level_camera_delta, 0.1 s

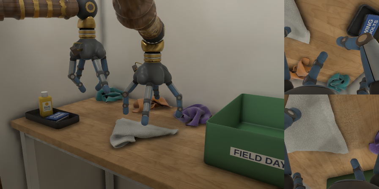R 35 270 812, 0 100 1, 98 0 -19, 168, tips 0 -95 179, 146 0 157, 0 93 179, -146 0 157. L -195 193 877, 1 100 0, -83 1 -56, 37, tips 0 28 179, 144 0 160, 0 -28 179, -144 0 159. Base. Camera 339, 0 25 97, 100 0 0

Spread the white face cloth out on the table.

R504495493500489500501t500501500i500500500m500501500r501500500 L500500500500500500499t500500501i503500497m500500500r498500498 B500500500
